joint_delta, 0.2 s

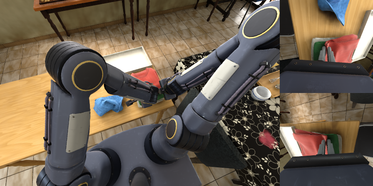R joints 29 21 9 144 -144 19 26, 343 -270 69, 42 1 -91, -91 -2 -42, 7. L joints -54 59 7 107 -69 41 28, 340 -139 70, 42 1 -91, 91 1 42, 7. Torso joints 510. Base. Camera 34 -24 725, 45 -16 -88, -33 -94 0

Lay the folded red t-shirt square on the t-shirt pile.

R490504487500514497487498 L502502501503500494502498 B500500500
